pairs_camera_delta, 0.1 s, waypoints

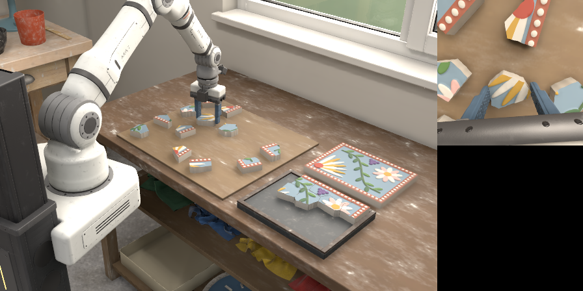R -36 -96 1829, -1 86 51, 87 25 -42, 63. Base. Camera 873, 1 -86 -51

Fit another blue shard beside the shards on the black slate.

position x=+0 y=-2 z=-1 rotation rx=+0.1 ry=+0.0 rz=+0.0 grip=-11 | base forward=+0 left=+0 turn_left=+0.0
